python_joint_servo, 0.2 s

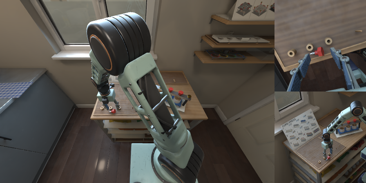R joints -49 34 -4 108 1 40 47, 359 326 952, 0 -4 -100, -3 -100 4, 68. Torso joints 428. Base. Camera -2 135 1561, 65 0 -76, 1 -100 0
arm.servo_j([-0.851, 0.585, -0.068, 1.887, 0.017, 0.699, 0.812])
arm.gripper.move(0.068)
torso.move(0.428)
base.move(0.000, 0.000, 0.000)

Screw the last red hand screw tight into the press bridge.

arm.servo_j([-0.841, 0.578, -0.058, 1.900, 0.011, 0.682, 0.784])
